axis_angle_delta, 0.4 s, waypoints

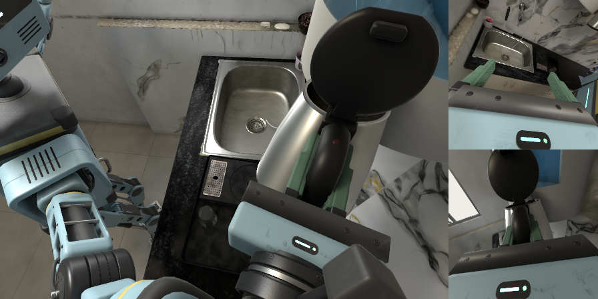R 366 -654 705, 89 45 -8, 45 -89 0, 21. L 437 345 514, 45 -77 -45, -75 -60 27, 110. Camera 218 -695 926, 27 43 -86, 79 -61 -6

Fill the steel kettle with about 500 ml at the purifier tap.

right position: 0.2 -0.3 0.2; rotation: 0.12 -0.41 0.90 3.1; gripper: 0.0
left position: 0.0 0.1 0.0
